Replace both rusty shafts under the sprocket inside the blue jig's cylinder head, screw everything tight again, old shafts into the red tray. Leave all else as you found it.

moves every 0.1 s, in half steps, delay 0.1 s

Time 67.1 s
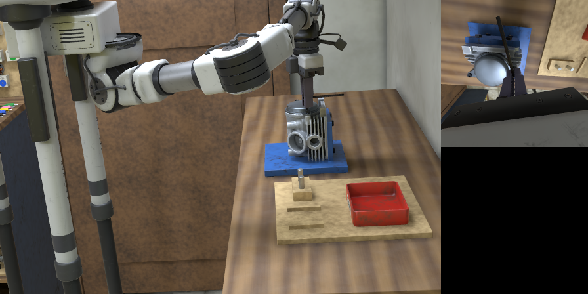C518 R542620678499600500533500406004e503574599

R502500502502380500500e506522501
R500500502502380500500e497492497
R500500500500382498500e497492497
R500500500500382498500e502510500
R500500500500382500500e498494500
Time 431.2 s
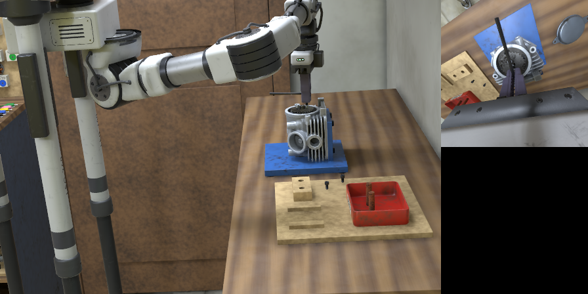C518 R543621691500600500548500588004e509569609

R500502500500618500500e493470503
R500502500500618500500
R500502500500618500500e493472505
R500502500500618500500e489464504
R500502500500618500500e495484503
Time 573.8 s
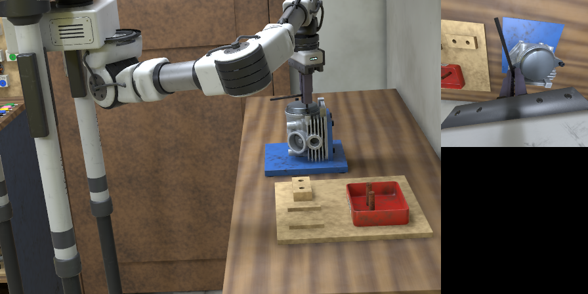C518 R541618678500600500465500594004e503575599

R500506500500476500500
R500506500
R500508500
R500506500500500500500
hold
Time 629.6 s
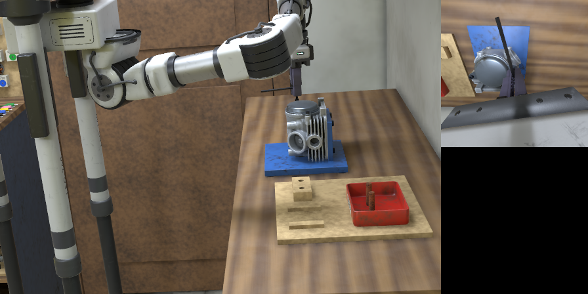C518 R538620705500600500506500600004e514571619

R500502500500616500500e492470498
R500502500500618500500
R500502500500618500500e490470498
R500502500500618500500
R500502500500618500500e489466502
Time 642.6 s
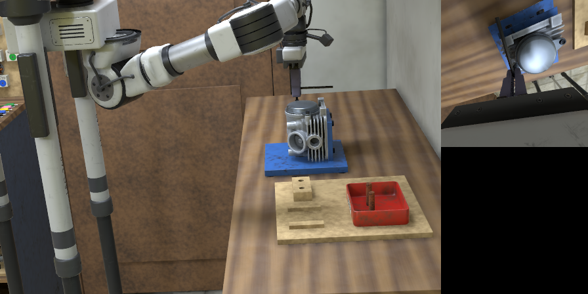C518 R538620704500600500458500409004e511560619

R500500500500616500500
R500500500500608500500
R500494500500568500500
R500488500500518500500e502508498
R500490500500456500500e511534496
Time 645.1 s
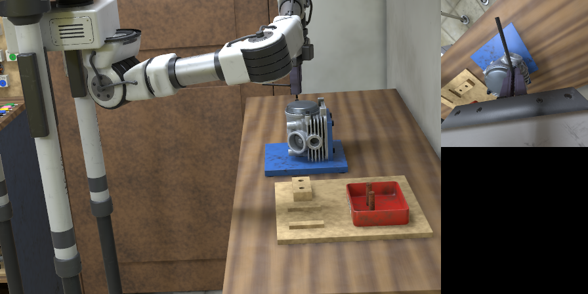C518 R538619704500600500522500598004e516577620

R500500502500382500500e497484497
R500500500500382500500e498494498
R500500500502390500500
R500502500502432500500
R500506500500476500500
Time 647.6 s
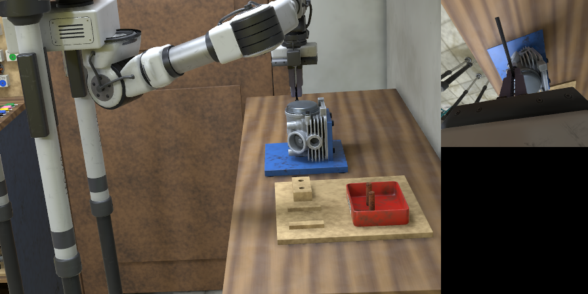C518 R538621704500600500593500463004e512561619

R500502500502614500500e500502498
R500502500500614500500e502504500
R500500500500614500500
R500500500500614500500e500504498
R500500500500616500500
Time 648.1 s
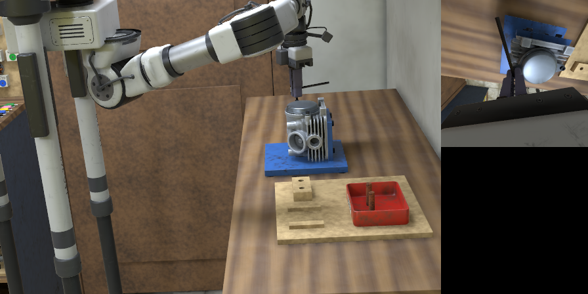C518 R538621704500600500522500402004e511560619

R500500500500616500500e500500500
R500500500500614500500e502508498
R500500500500614500500
R500500500500606500500e491476502
R500494500500568500500
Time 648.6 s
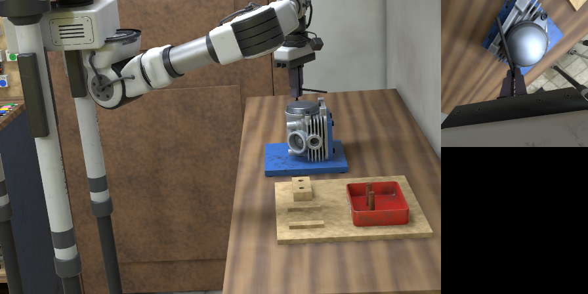C518 R538621704500600500425500434004e512561619

R500488500500516500500
R500490500500456500500
R500496500500410500500e509526496
R500500500500390500500
R500500500500386500500e509530496
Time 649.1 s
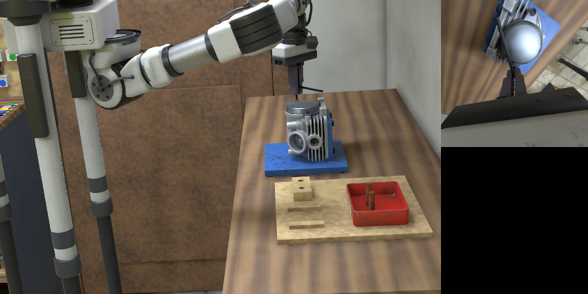C518 R538619705500600500435500424004e512563619

R500502500500386500500
R500500500500386500500e504514501
R500500500500386500500e502508500
R500500498500386500500
R500500500500386500500e506524499
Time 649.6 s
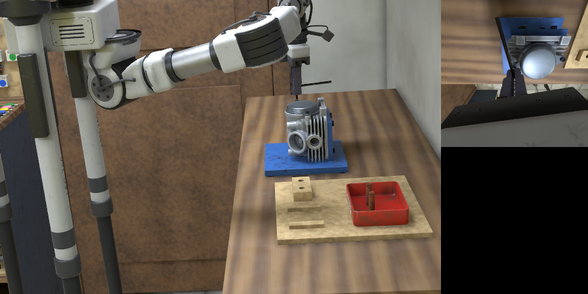C518 R538619705500600500526500403004e513567619

R500502500500394500500
R500502500498432500500
R500504500
R500506500
R500508500
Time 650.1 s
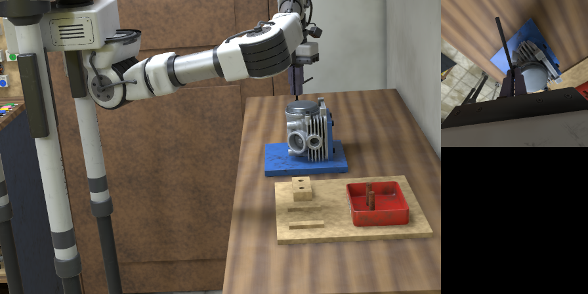C518 R538620704500600499583500445004e515572619

R500506500502500500500
hold
hold
R500502500500500500510
R500502500498500500507
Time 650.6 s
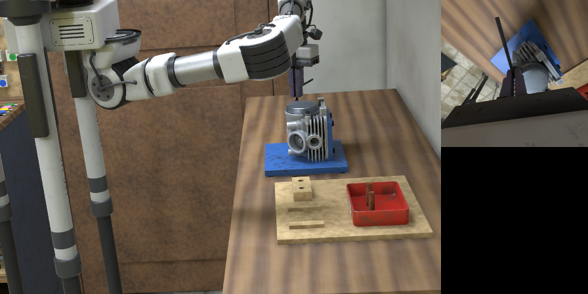C518 R538621705499600500583501445004e515573619

hold
R500500500500500500500
R502498502500500500500
R512496521490500506500
R524494540483500511500e524480577
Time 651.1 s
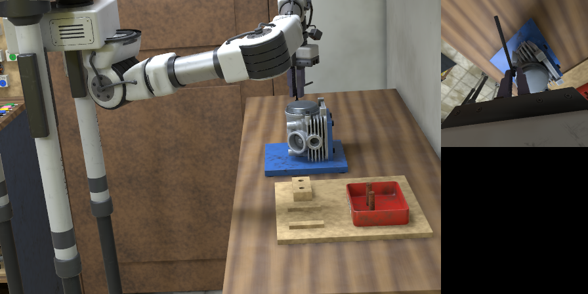C518 R538621705499600500583500445011e515573619

R533494554488500508500e523484583
R537494557e517494571
R536498551e514502560
R529502543e510502549
R517504526
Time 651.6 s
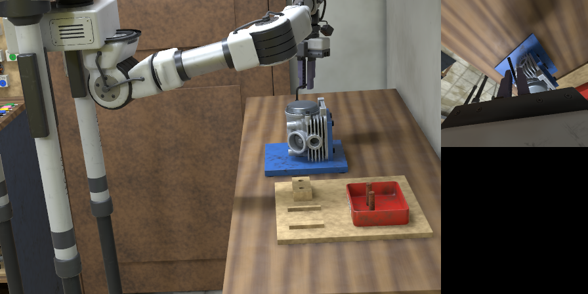C518 R547619717494599492583500445011e520570639

hold
hold
R500500498500500500500
R500500500
R500500500500500500489
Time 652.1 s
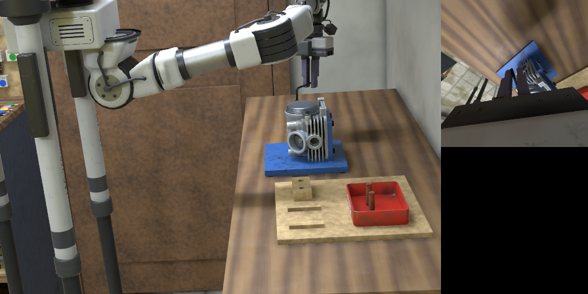C518 R549620721494600492583500445011e521571643

hold
hold
hold
R500500500500502500500
R506494493505514495500
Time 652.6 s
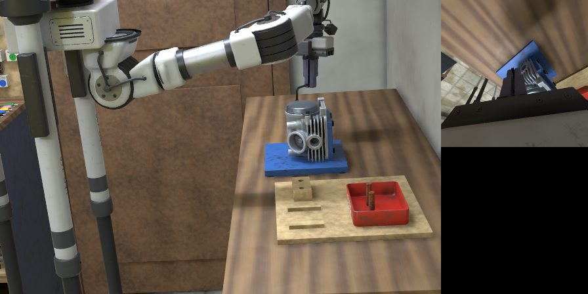C518 R549620721494600492583500445004e521571642

R513490486512528492500
R516492483510534494500
R516498483502534498500
R514500483498534500500e496492491
R514500483498534500500e496490491
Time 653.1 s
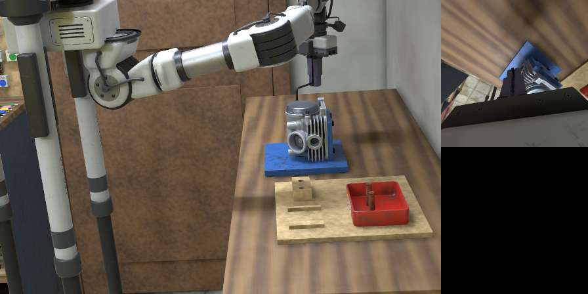C518 R552618717498600499568501427004e520571636

R512500480500536500500e496492489
R512500480500534502500
R507502485498522502500
hold
hold
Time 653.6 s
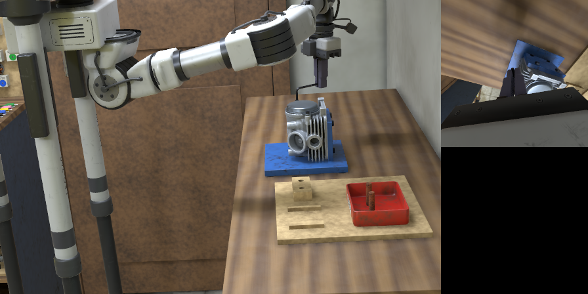C518 R555618714497600500547501412004e519569634

R505502489498516500500
R508502483498528500500
R509502479498532502500
R507502477498532502500
R507502475498534502500
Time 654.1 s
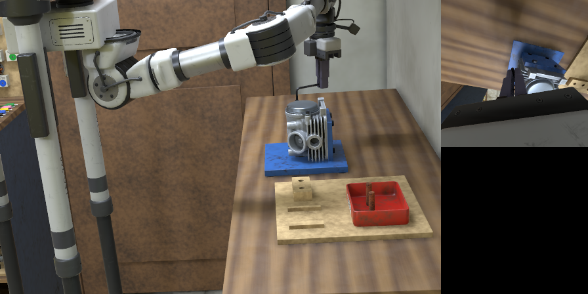C518 R556618711497600500535501406004e518569632

R506502475498532502500e493490484
R504502480498522500500
hold
hold
hold
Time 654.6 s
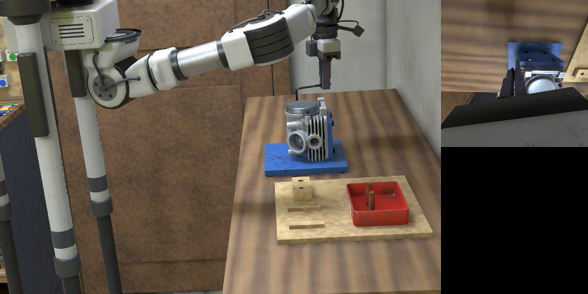C518 R557618708497600501518501402004e517568629

R503504488498510502500
R503502484498516502500
hold
hold
R500506502495482503500
R499508516494460507500
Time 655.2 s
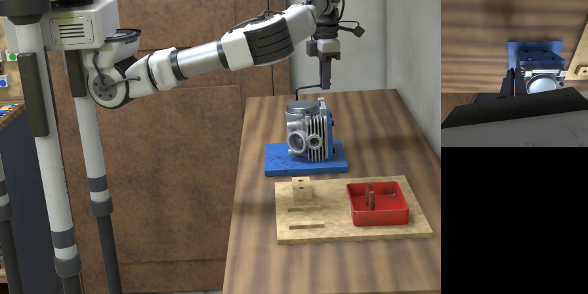C518 R557618708497600501515502401005e518569630

R499508516496470507500
hold
R500502502
hold
R500502500500498498514
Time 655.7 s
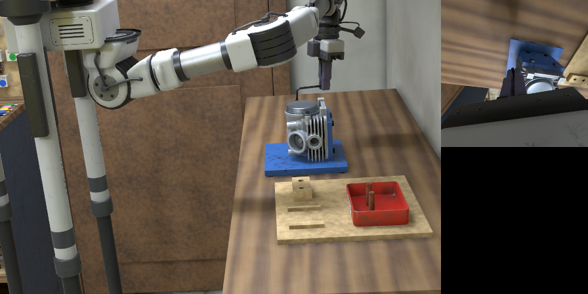C518 R557619710493600498532500405004e519570633

hold
hold
hold
R500500502502500500500
R496500501509502506500
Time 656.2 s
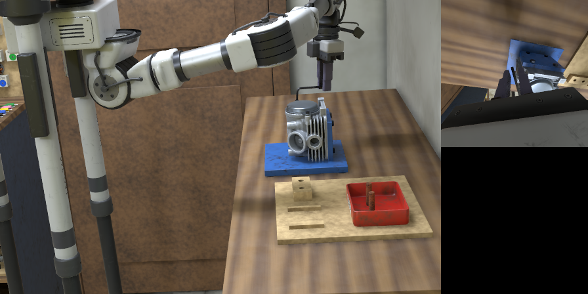C518 R557619710493600498533500406018e519570633

R492500498520502512500e496522471
R488500497530504515500e493532456
R486498497535504516500e489540446
R484498497540504515500
R482496496544504516500
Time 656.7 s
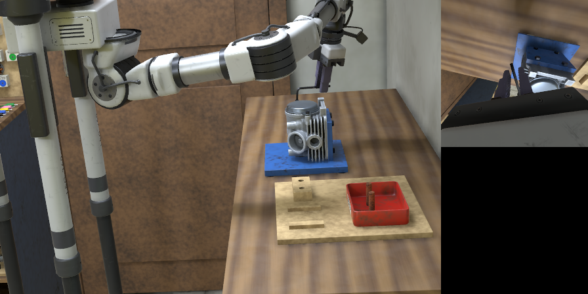C518 R554619710484597518529522407018e518577625

R480494496546504516500
R482494496546506516500
R482494496546506516500e470578450
R483496494544504514500e467576456
R483496494542504513500
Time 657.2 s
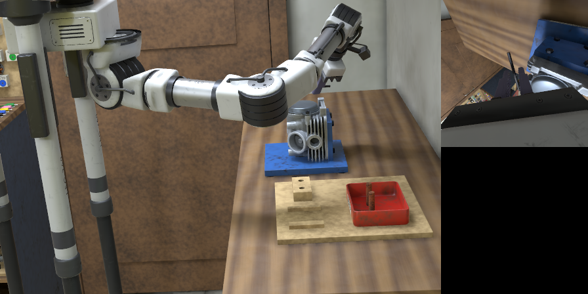C518 R549618709473578557519562424018e511596609

R485496495538504514500
R489498495532502513500
R491498496527502510500
R494498499515502505500
hold
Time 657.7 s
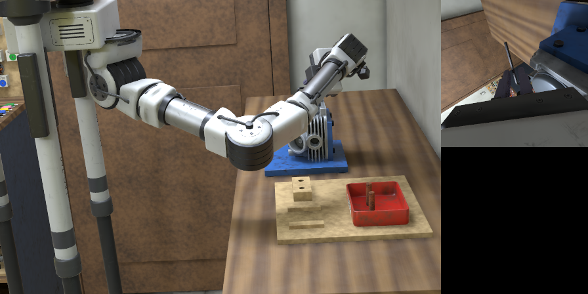C518 R545617708468550580509586450018e502617603

R500500500500500500500
hold
hold
R498502502500500500482
R498502502500498500500
R498502502
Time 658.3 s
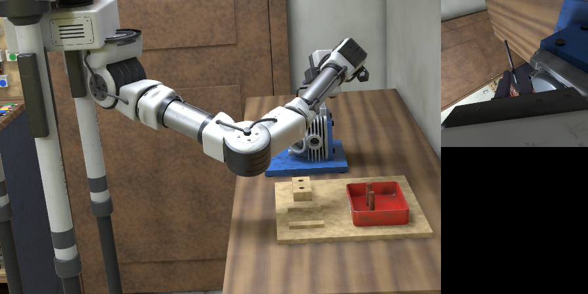C518 R545617708468550581509586450018e502617603

hold
hold
hold
hold
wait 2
R498496500505502489508
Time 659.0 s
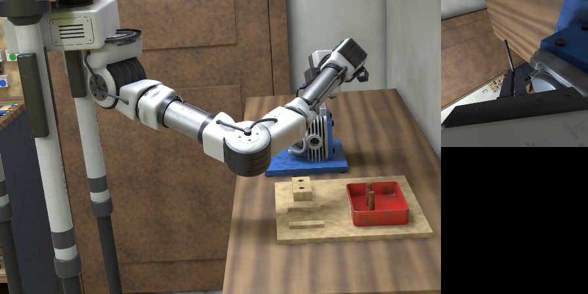C518 R545617708468550580509586450004e502617603

R496492499506502481500
R497490497505500487500
R498488500e499494496
R500484500500500498500e503486497
R500478498e503482495
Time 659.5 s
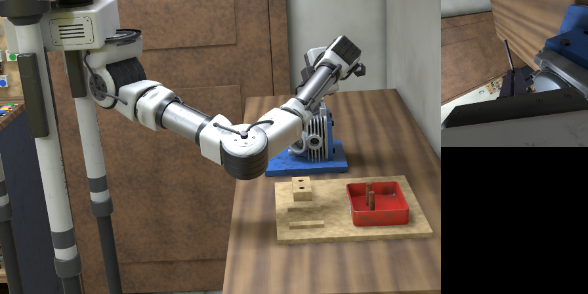C518 R544614708473550582517587453005e501617601

R498468489496498491500
R497460477490494479500
R491464449485490466500
R487476419481488457500
R482494394476486452500e452464438
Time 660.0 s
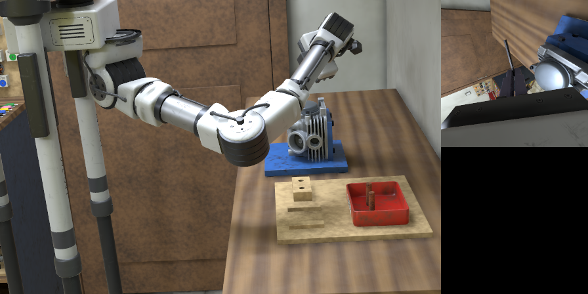C518 R543606700480561576535577447005e501609598

R479512379474482451500e437474433
R478526375473480453500e426488435
R480534373470480457500e421500440
R481540373470480459500e417508447
R478542375470478461500e410516452
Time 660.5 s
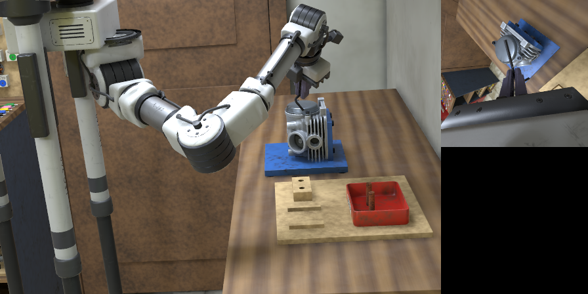C518 R537612664503584554574535442005e478606578

R478546376469478465500e405520457
R479550379468478467500e403524465
R481554381468478467500e399530474
R481556381468478468500e394534481
R480558383466478470500e392536489
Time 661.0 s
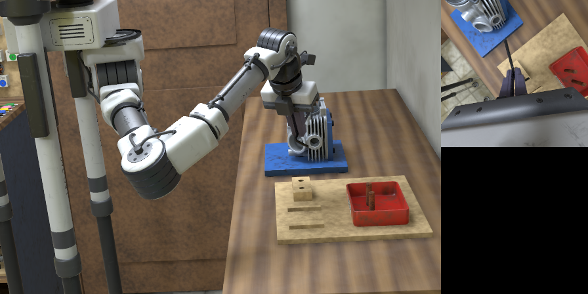C518 R530626631523592531589492456005e451613569

R482560386464478470500e392540499
R483564388461478471500e390540507
R484566396461478473500e392538515
R488562415464480478500e407536521
R491556439469484481500e427530523
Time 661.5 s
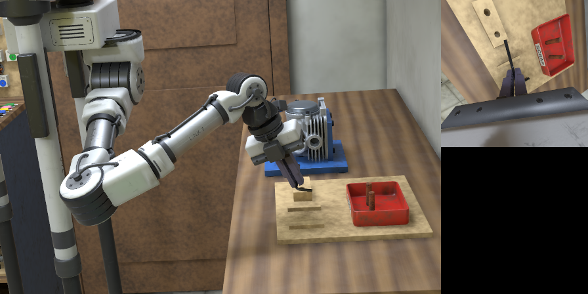C518 R526642605542591508590461480005e427622571

R495542464478488487500e451522518
R498528481485492493500
R500516492491496496500
R499510496495498497500
hold
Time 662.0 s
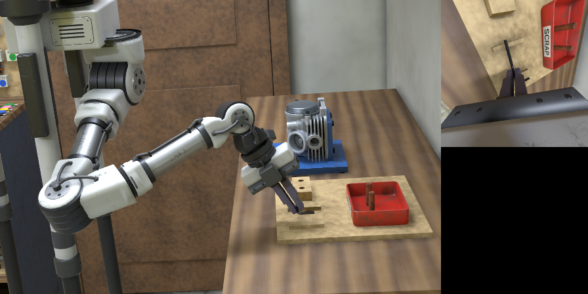C518 R525651597550587497587450495005e414628575

hold
hold
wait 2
R500510500499500504500
R500520498497500505500
R502520498
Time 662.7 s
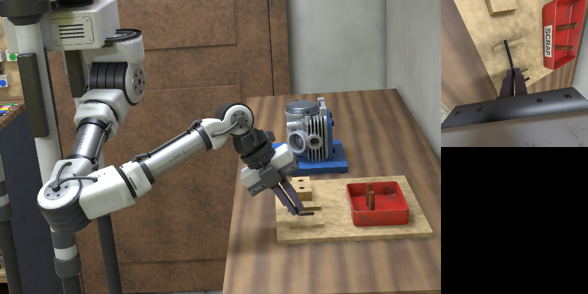C518 R525652597549587497587451496005e414628575

R500514500500500502500
R500508500
hold
R500500500
hold
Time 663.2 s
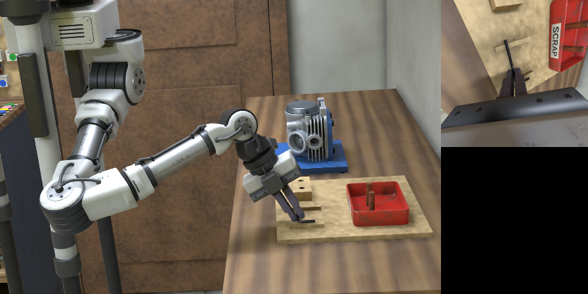C518 R525655597547588496588453496005e415629575

R500500500500500500510
R500500500500500500506
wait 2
R496500499
R492486500
R485472501
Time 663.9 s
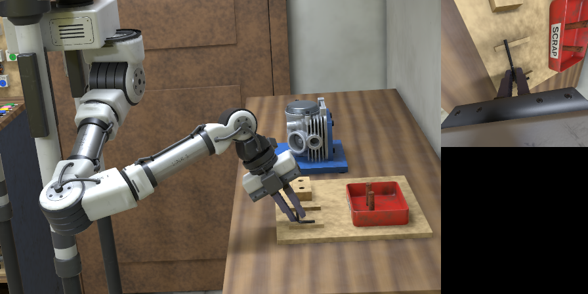C518 R525655597547588496588453496011e415629575

R483470502
R485474501
R492486500
R496496501
hold
